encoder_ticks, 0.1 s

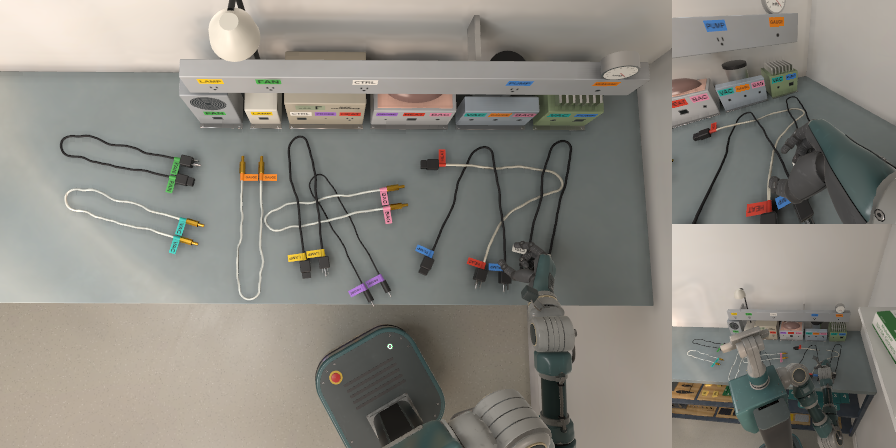R joints -47 7 49 138 30 -53 63, 264 -428 938, 60 18 -78, 30 -95 1, 24, tips 15 20 125, 15 74 126, 6 44 74, -10 40 66, -21 39 60. Torso joints 759. Base. Camera 386 -26 2125, 12 -7 -99, -49 -87 0
1517,2132,2607,3623,2391,1448,2768,24,15,20,125,15,74,126,6,44,74,-10,40,66,-21,39,60,759,0,0,2048

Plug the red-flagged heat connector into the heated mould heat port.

1581,2253,2594,3569,2463,1409,2731,24,15,20,125,15,74,126,6,43,73,-10,40,66,-21,39,59,759,0,0,2048
